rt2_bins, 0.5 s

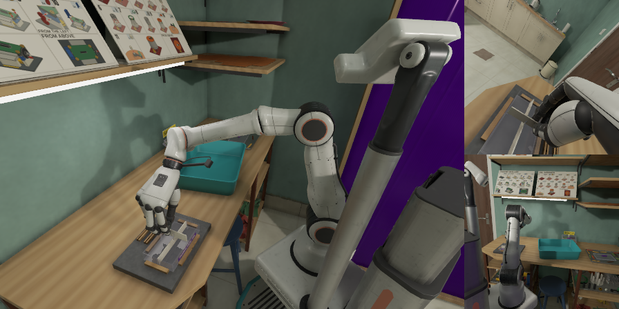R 344 447 86, -7 7 -100, -53 84 10, 0, tips 21 57 176, 34 75 178, 9 76 177, -14 61 79, -31 59 72. Base. Camera -177 585 652, 69 -52 -49, -58 -81 4

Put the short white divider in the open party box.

0 128 129 126 128 128 128 255 128 128 128 128 128 128 128 128 128 128 128 128 128 128 128 128 128 128
